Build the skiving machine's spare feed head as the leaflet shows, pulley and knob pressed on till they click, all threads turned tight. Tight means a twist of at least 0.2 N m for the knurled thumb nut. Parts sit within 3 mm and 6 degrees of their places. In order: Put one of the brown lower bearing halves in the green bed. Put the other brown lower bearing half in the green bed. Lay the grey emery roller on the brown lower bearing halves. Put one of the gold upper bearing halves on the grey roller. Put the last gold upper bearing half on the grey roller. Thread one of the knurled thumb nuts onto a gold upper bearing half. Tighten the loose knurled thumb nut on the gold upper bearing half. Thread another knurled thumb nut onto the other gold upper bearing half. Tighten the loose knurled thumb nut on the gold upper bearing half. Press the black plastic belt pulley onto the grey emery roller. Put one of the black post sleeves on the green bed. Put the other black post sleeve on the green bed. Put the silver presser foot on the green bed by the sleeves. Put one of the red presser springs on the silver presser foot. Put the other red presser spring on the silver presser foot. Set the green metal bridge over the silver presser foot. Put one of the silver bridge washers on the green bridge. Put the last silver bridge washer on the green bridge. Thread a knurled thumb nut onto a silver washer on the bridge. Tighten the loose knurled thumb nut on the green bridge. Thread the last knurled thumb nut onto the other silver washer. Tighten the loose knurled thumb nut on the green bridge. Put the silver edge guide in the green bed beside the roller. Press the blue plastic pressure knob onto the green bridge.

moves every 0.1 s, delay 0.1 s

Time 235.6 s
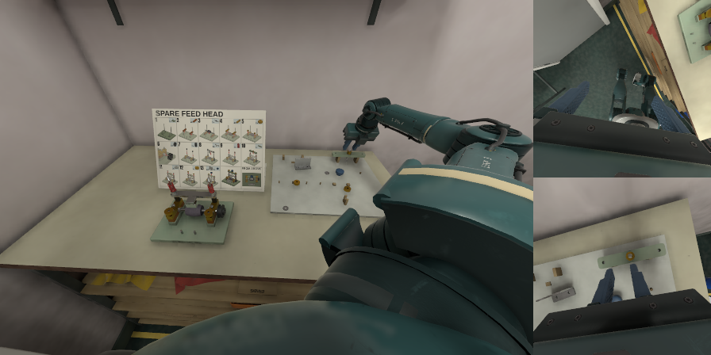C540 R588599418500591542600502495029e597542320 L419543249500600501573499568110e386502182 E458540

R509503511
R504501506
hold
hold
hold
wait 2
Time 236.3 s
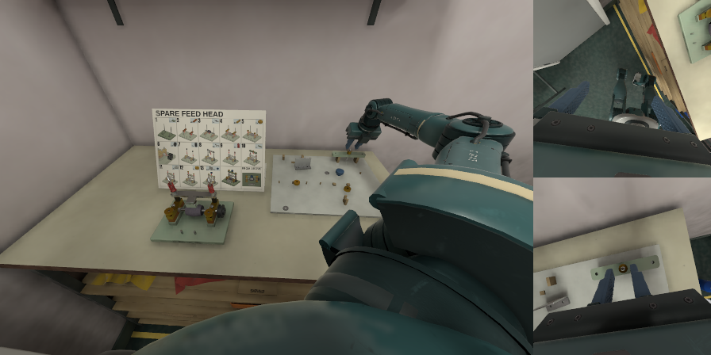C540 R591599421500591542600502495029e594541323 L419543249500600501573499568110e386502183 E458540

hold
R500504504
R500508507
R499512506
R500514502
R500512500
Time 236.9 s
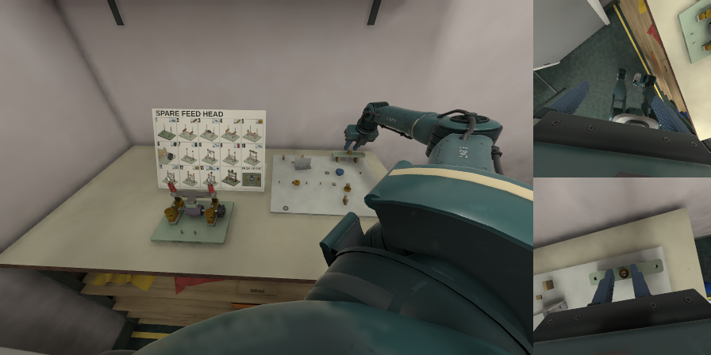C540 R590604423500591542600502495029e591541326 L419543249500600501573499568110e386502183 E458540

R501508500
hold
hold
R500500500500500500471
hold
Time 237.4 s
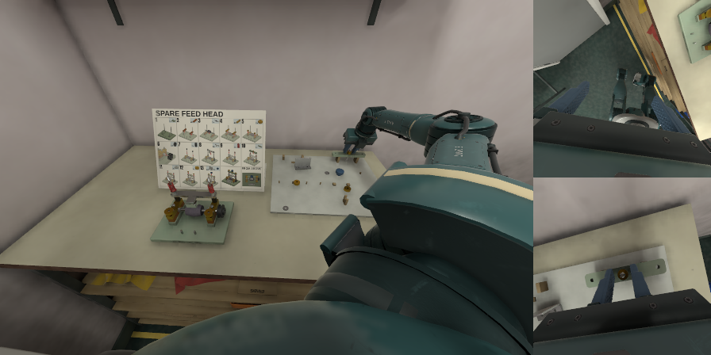C540 R591606423500591542600502495024e591541326 L419543249500600501573499568110e386502183 E458540

hold
hold
hold
hold
R499491499
R497482498
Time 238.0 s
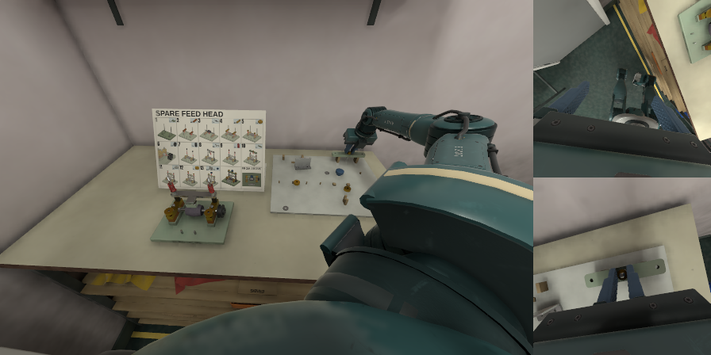C540 R590605423500591542600502495017e591541325 L419543249500600501573500568110e386502182 E458540

R488473495501500501500
R478469489
R465474481
R453482476
R448486473e506505491
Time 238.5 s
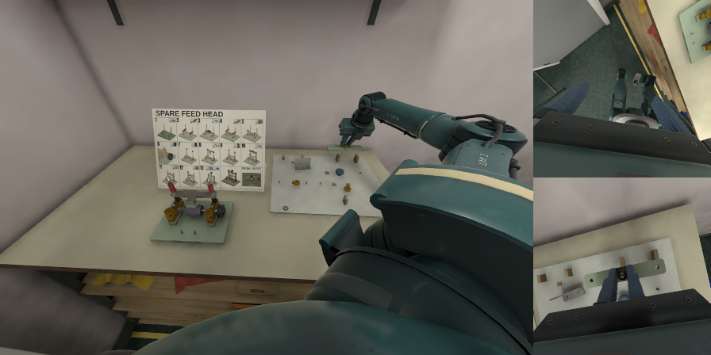C540 R576592415500590543600502495017e597542319 L419543249500600501573500568110e386502183 E458540

R446488472e503505496
R446489472
R445489471
R445488471
R445488472
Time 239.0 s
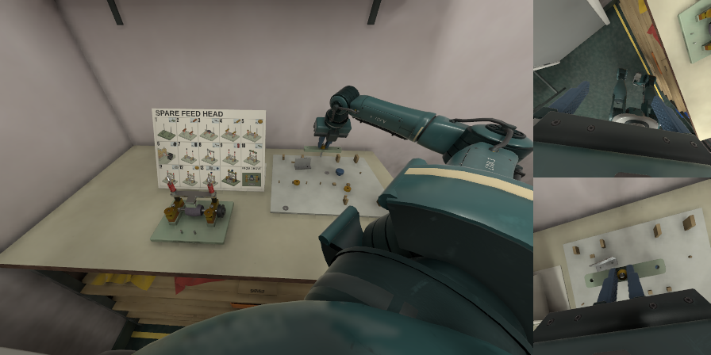C540 R547586399500590543600502495017e597542319 L419543249500600501573500568110e386502183 E458540

R444489471
R445489471
R446489472500499500500
R446488472e473486522
R446489471e468481523
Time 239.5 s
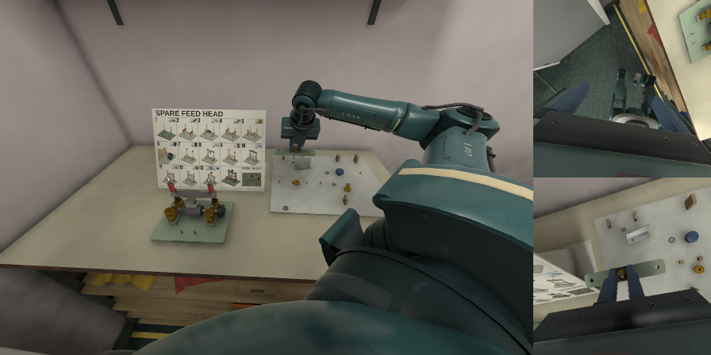C540 R517580383500590543600502495017e586537330 L419543249500600501573500568110e386502182 E458540

R446488471e462482524
R446488471e460483522
R446489471e453483521
R448488472e452482517
R447488472e448482514
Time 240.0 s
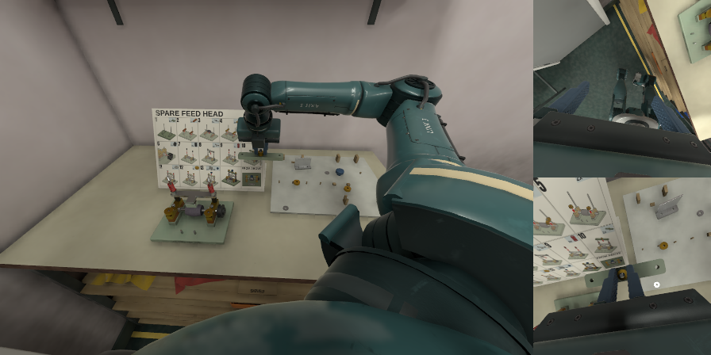C540 R488574367501591542600501495017e563526342 L419543249500600501573500568110e386502182 E458540

R446487472e446483510
R447489471e445484505
R447488471e443485500
R447487472e443487496
R450489473e446489492
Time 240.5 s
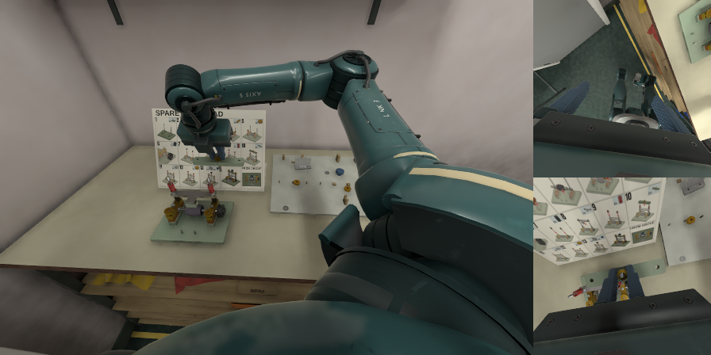C540 R458568351501591542600501495017e532518344 L419543249500600501573500568110e386502183 E458540

R454493474
R464504480
R476515487
R489517495
R497512498
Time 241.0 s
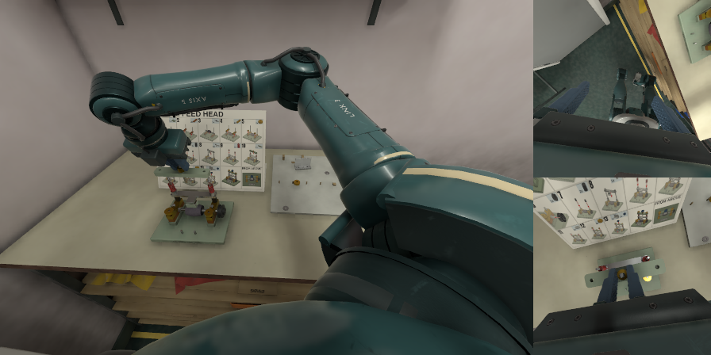C540 R441572341501591542600501495017e513518340 L419543249500600501573500568110e386502183 E458540

R500505500
R501501500
R501499500500500499500
hold
hold
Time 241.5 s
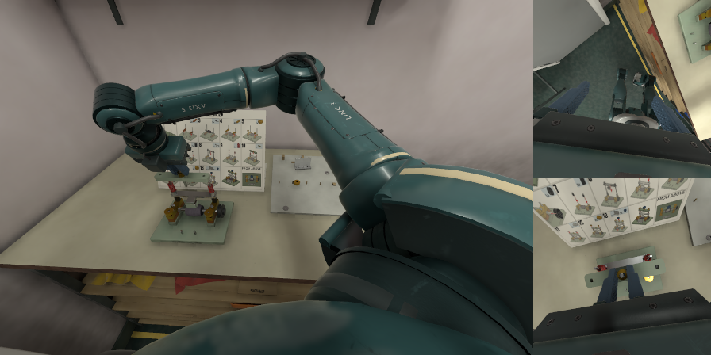C540 R441574341501591542600501495017e513519340 L419543249500600501573499568110e386502182 E458540

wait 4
R500500503
R500502507
R500504510
R501504511
R501502508
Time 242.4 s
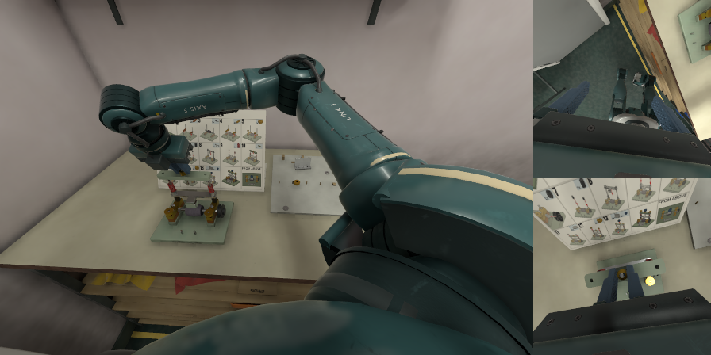C540 R442575345501591542600501495017e514520341 L419543249500600501573499568110e386502182 E458540

R500501504
R500503502
R500506500
R500507500
R500508499
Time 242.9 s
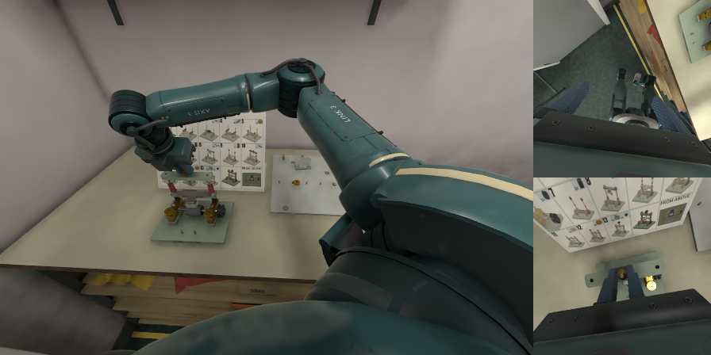C540 R442578347501591542600501495017e514522341 L419543249500600501573499568110e386502182 E458540

R500508499
R500507499
R500504500
hold
hold
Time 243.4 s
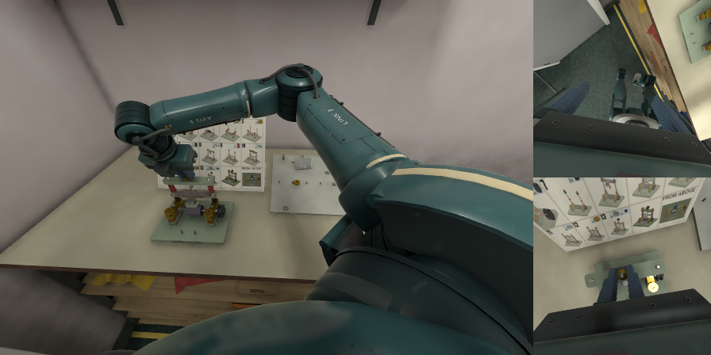C540 R442582347501591542600501495017e514524341 L419543249500600501573499568110e386502183 E458540

hold
R500501499
R500504499
R500505500
R500504500
hold
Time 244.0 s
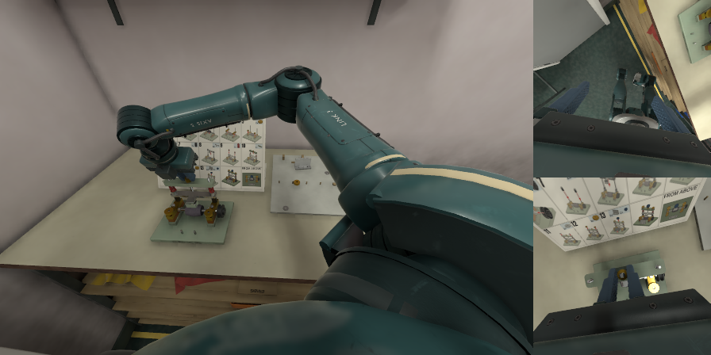C540 R441584347501591542600501495017e514525342 L419543249500600501573499568110e386502182 E458540

hold
hold
R500501499500500500510
R500501500500500500509
R500501500
hold
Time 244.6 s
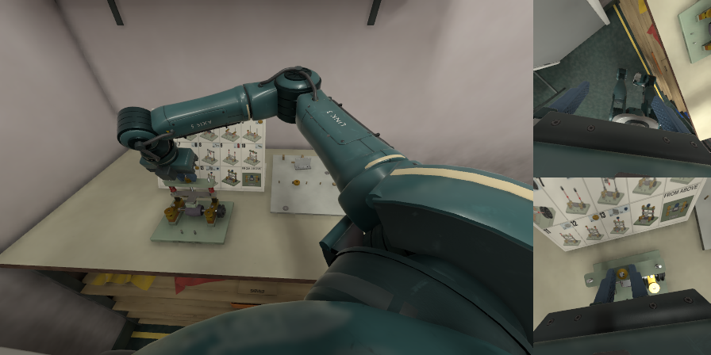C540 R441584347501590543600501495026e514525342 L419543249500600501573499568110e386502183 E458540

hold
hold
R500495494
R501489486
R506485478499499500500
R514486472498499500505
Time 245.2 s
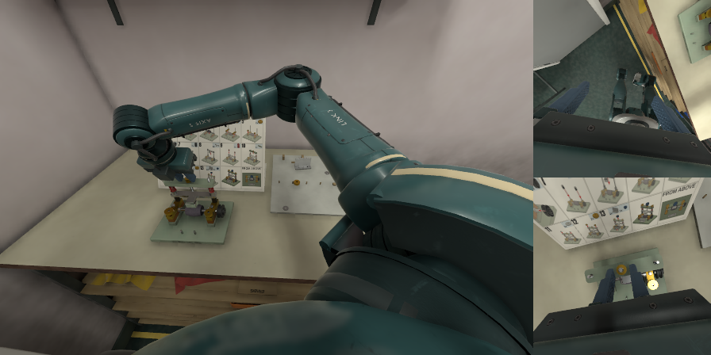C540 R442581343501591542600501496026e514523341 L419543249500600501573499568110e386502183 E458540

R528498473496500500500e521494505
R541511476494499501500
R548519481492499501500
R550524486490499500500
R551527493489499500500
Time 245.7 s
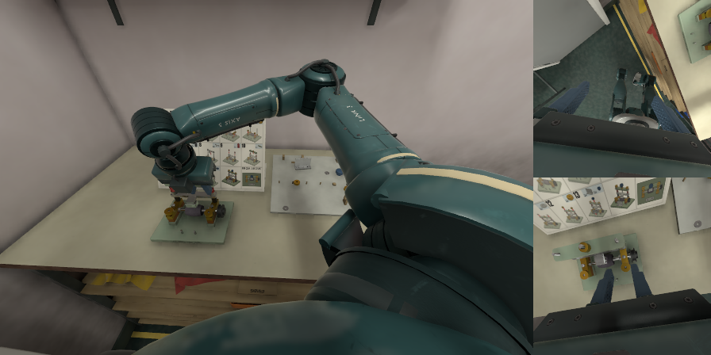C540 R462584330499594533600502498031e532525345 L419543249500600501573499568110e386502183 E458540

R552528500489498500500
R552526508489498500500
R550525516489498500500
R547524522489498500500
R546523527490499500500
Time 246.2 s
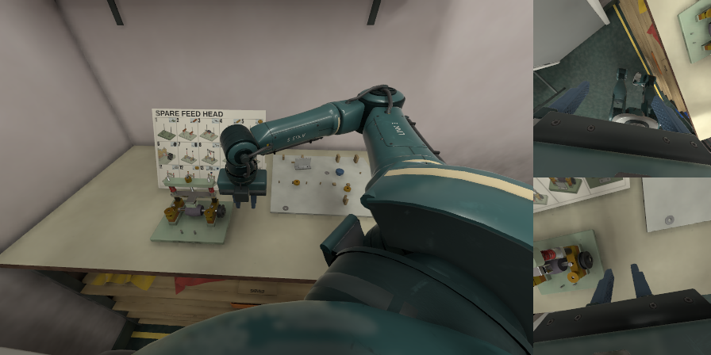C540 R489598334497599513600503501031e567536341 L419543249500600501573499568110e386502183 E458540

R544521528492499500500
R540519526494499500500
R533516521495499499500
R526512517497499499500
R518508511
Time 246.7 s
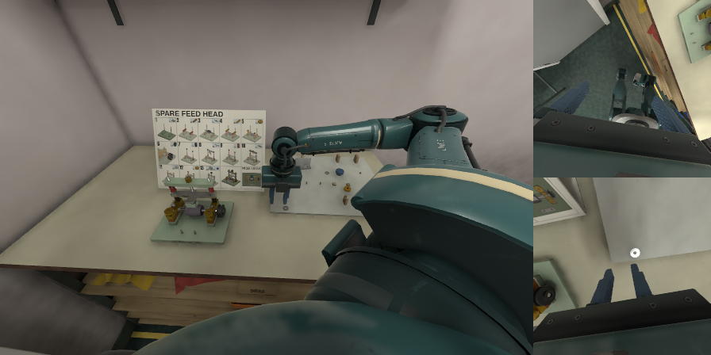C540 R509608347497600500600503502031e584540332 L419543249500600501573499568110e386502183 E458540

R511505507
hold
R501501501
hold
hold
hold
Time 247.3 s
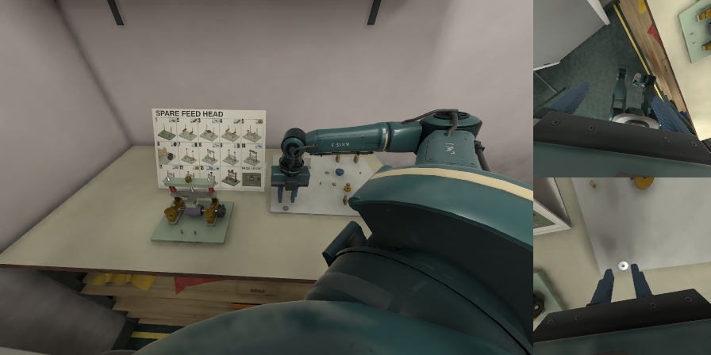C540 R514611350497600499600503502031e587540329 L419543249500600501573499568110e386502183 E458540

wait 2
R501504499499503500500
R501509499499505500500
R501513500500504500500
R501513500500503500500
R501510500500502500500
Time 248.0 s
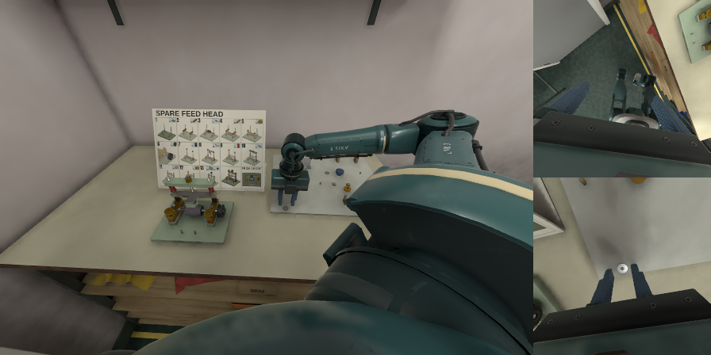C540 R515616350497600498600503496031e586541330 L419543249500600501573499568110e386502183 E458540

R500506500500501500500
R500503500
hold
hold
R500500500500500500469
hold
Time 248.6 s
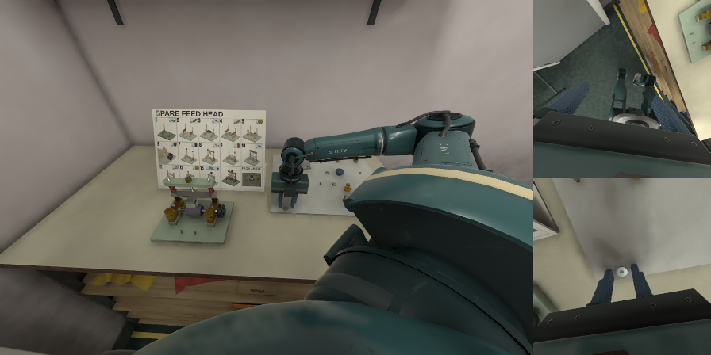C540 R515617350497600498600503495031e586541330 L419543249500600501573499568110e386502183 E458540

hold
hold
hold
hold
hold
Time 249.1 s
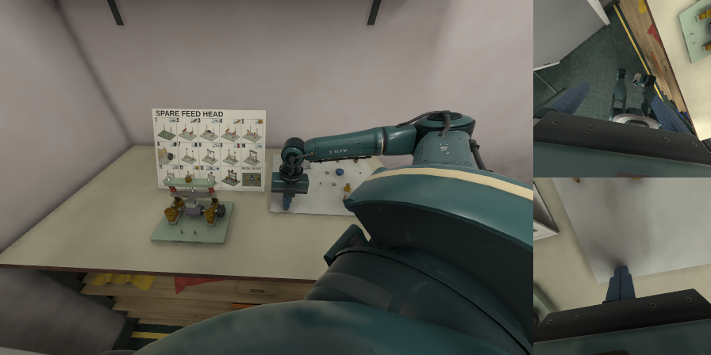C540 R515617350497600498600503495000e586541330 L419543249500600501573499568110e386502183 E458540

hold
R500500500500500500531
hold
hold
hold
hold
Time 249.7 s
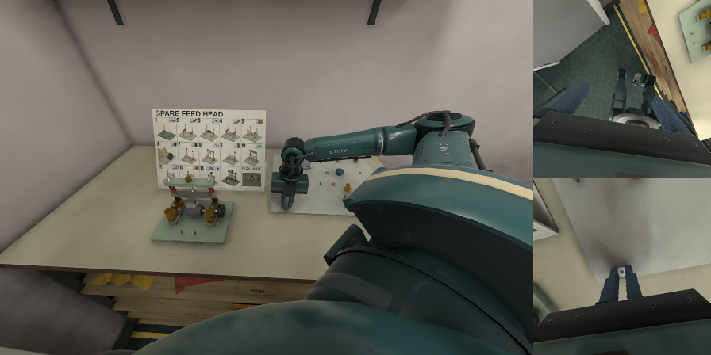C540 R515617350497600498600503495022e586541330 L419543249500600501573499568110e386502183 E458540

hold
R500497500500499500500
R500492500500498500500
R499488500500497500500
R498487500501496500500
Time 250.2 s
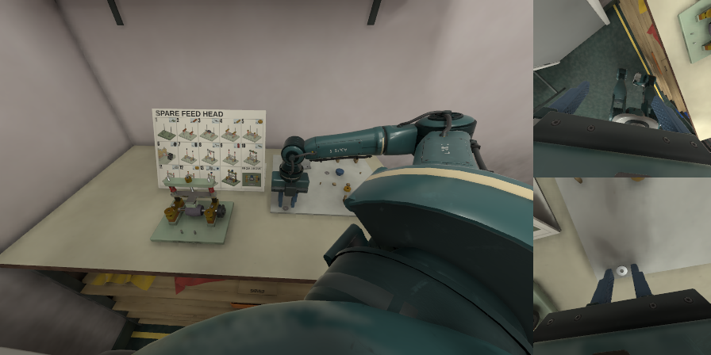C540 R515615350497600498600503497031e587541330 L419543249500600501573499568110e386502183 E458540

R499489501501496500500
R499492501
R499496500500499500500
hold
hold
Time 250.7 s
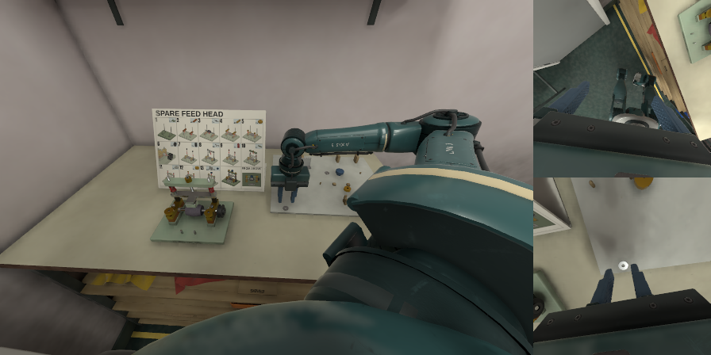C540 R514611350497600499600503502031e587541330 L419543249500600501573499568110e386502183 E458540

hold
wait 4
R501504500499502500500
R501509500499504500500
R501513500499504500500
R501514500500503500500
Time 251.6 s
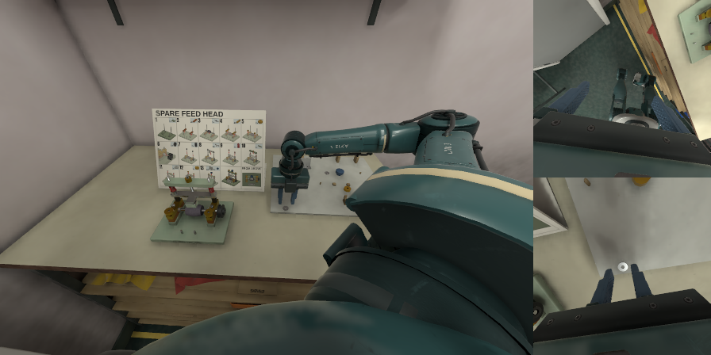C540 R515614350497600498600503498031e586541330 L419543249500600501573499568110e386502183 E458540

R501510500500502500500
R500506499
R500503500
R500501500
hold
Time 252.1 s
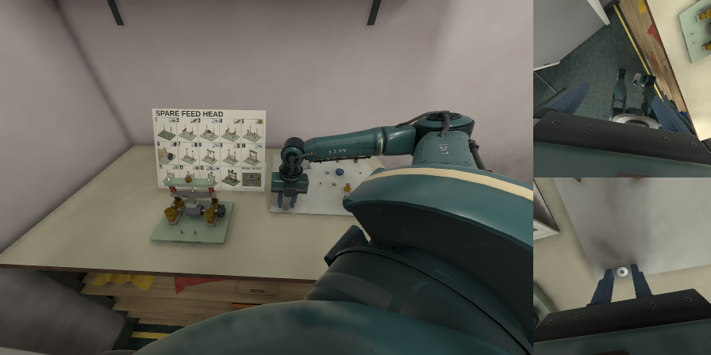C540 R515617350497600498600503496031e586541330 L419543249500600501573499568110e386502183 E458540

R500500500500500500469
hold
hold
hold
hold
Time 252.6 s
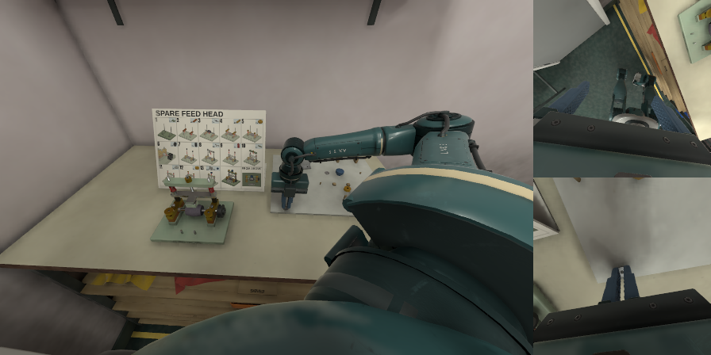C540 R515617350497600498600503496000e586541330 L419543249500600501573499568110e386502183 E458540

hold
hold
hold
R500500500500500500531
hold
hold
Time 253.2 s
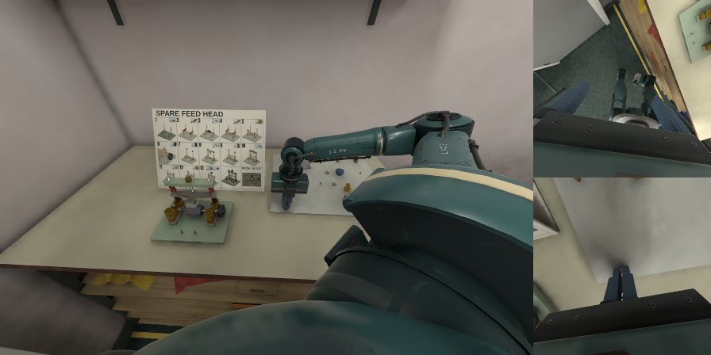C540 R515617350497600498600503496013e586541330 L419543249500600501573499568110e386502183 E458540

hold
hold
hold
R500497500
R500492500501498500500
